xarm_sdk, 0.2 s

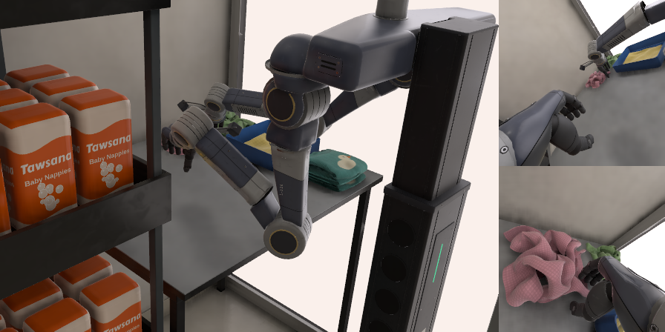R 701 -124 817, 6 -4 -100, 80 -59 7, 46, tips 15 16 124, 21 77 125, 4 77 125, -12 78 122, -28 80 109. L 415 208 963, 30 -17 -94, -82 47 -34, 44, tips 15 -17 124, 21 -76 125, 4 -76 125, -13 -77 122, -28 -78 110. Base. Camera -556 1014 1560, 61 -66 -44, -71 -70 6
right.set_servo_cartesian([701.3, -123.6, 817.3, 176.0, -0.2, 53.8])
right.set_gripper_position(407)
right.move_thumb(14.8, 16.4, 124.1)
right.move_index(20.9, 77.4, 125.3)
right.move_middle(4.1, 77.3, 125.1)
right.move_ring(-12.3, 77.9, 121.7)
right.move_little(-27.6, 79.7, 109.1)
left.set_servo_cartesian([415.4, 207.9, 962.6, -160.0, -0.1, -119.8])
left.set_gripper_position(387)
left.move_thumb(15.0, -17.4, 124.3)
left.move_index(21.1, -76.2, 125.4)
left.move_middle(3.8, -76.0, 125.3)
left.move_ring(-12.7, -76.5, 122.1)
left.move_little(-27.9, -78.2, 109.6)
base.move(0.0, 0.0, 0.0)

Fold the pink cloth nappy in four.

right.set_servo_cartesian([702.1, -123.5, 814.7, 175.8, -0.2, 53.9])
right.set_gripper_position(404)
right.move_thumb(14.9, 16.2, 124.1)
right.move_index(20.9, 77.6, 125.4)
right.move_middle(4.1, 77.2, 125.1)
right.move_ring(-12.4, 78.3, 121.6)
right.move_little(-27.5, 80.2, 109.1)
left.set_servo_cartesian([415.4, 208.0, 962.7, -160.0, -0.1, -119.8])
left.set_gripper_position(392)
left.move_thumb(15.1, -17.0, 124.3)
left.move_index(21.1, -76.3, 125.4)
left.move_middle(3.8, -76.6, 125.3)
left.move_ring(-12.7, -76.7, 122.1)
left.move_little(-27.8, -78.4, 109.5)
